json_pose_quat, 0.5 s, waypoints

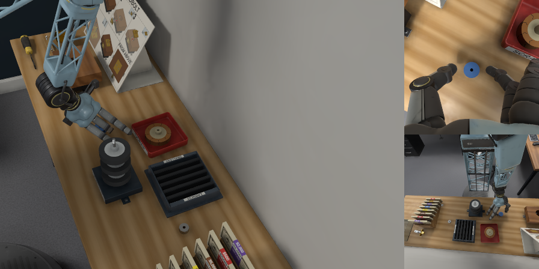R 547 225 844, 46 21 -86, 41 -91 0, 66, tips 0 -46 176, 30 123 159, 0 43 178, -30 125 157. Camera 297 -812 1944, 37 57 -74, 89 -45 9
{"arm": {"position": [0.547, 0.225, 0.844], "rotation": [0.055, -0.943, -0.204, -0.255], "gripper": 0.066, "thumb": [0.000, -0.046, 0.176], "index": [0.030, 0.123, 0.159], "middle": [0.000, 0.043, 0.178], "ring": [-0.030, 0.125, 0.157]}}

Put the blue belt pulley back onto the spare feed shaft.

{"arm": {"position": [0.547, 0.224, 0.824], "gripper": 0.051, "thumb": [0.000, -0.037, 0.176], "index": [0.030, 0.125, 0.157], "middle": [0.000, 0.035, 0.178]}}
